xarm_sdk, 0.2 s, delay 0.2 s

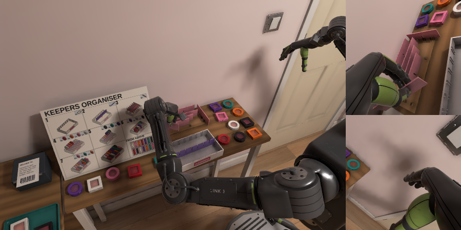R 450 -333 1078, 0 0 -100, 100 0 0, 96, tips 15 -12 123, 21 106 124, 4 106 125, -13 107 122, -28 104 102. L 586 234 893, 7 -5 -100, -54 84 -8, 0, tips 15 -40 124, 23 -54 125, 6 -54 125, -11 -42 56, -22 -42 51. Base. Camera -24 613 1621, 61 -39 -69, -54 -84 -1
right.set_servo_cartesian([450.1, -332.5, 1077.8, -179.9, -0.1, 90.0])
right.set_gripper_position(850)
right.move_thumb(14.9, -11.9, 123.1)
right.move_index(21.1, 105.6, 124.2)
right.move_middle(3.9, 106.2, 125.3)
right.move_ring(-12.6, 106.7, 121.6)
right.move_little(-28.2, 104.3, 102.2)
left.set_servo_cartesian([586.4, 233.7, 892.6, -175.5, 1.7, -146.9])
left.set_gripper_position(0)
left.move_thumb(15.5, -40.0, 123.5)
left.move_index(23.5, -53.8, 124.8)
left.move_middle(6.2, -53.5, 124.9)
left.move_ring(-10.5, -42.4, 55.8)
left.move_little(-22.0, -41.8, 51.1)
base.move(0.0, 0.0, 0.0)

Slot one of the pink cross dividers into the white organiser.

right.set_servo_cartesian([450.2, -332.3, 1077.6, -180.0, 0.0, 90.0])
left.set_servo_cartesian([524.3, 251.2, 890.5, -177.6, 0.8, -165.0])
left.move_thumb(16.4, -48.8, 120.0)
left.move_index(22.5, -49.1, 122.9)
left.move_middle(6.3, -48.8, 122.9)
left.move_ring(-10.7, -42.6, 55.5)
left.move_little(-21.6, -41.8, 51.0)
base.move(0.0, -0.1, 0.0)
